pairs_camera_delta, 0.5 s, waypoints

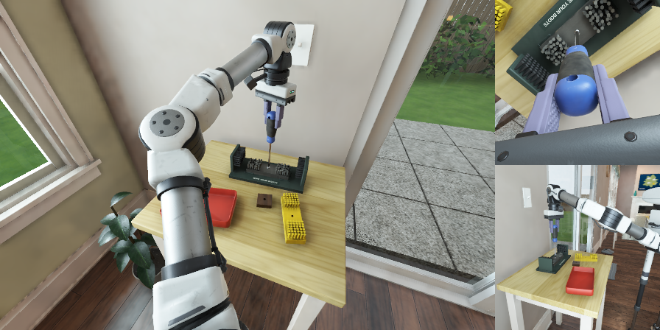R 79 -135 628, 1 78 63, -71 -44 55, 32. Base. Head -14 38. Camera 503, 0 -78 -62

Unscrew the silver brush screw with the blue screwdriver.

position x=+1 y=+2 z=-2 rotation rx=+0.1 ry=+52.8 rz=+42.8 grip=-9 | base forward=+0 left=+0 turn_left=+0.0 | head pan=+0.1 tilt=+0.0
